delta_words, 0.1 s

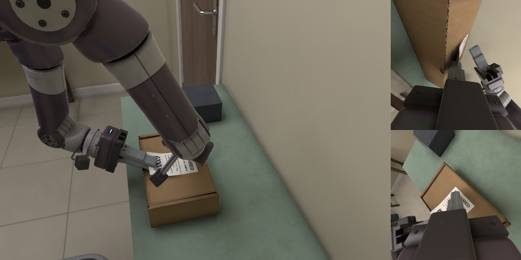R -18 485 503, 0 77 64, 88 30 -37, 0. L -109 506 481, 93 34 -14, 36 -93 9, 0. Base. Camera 596, -1 64 76, 100 1 0

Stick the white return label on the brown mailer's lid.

R left 2 down 17 away 7 tipaway 0 open 1 L up 1 tipaway 0 open 14 B500500500
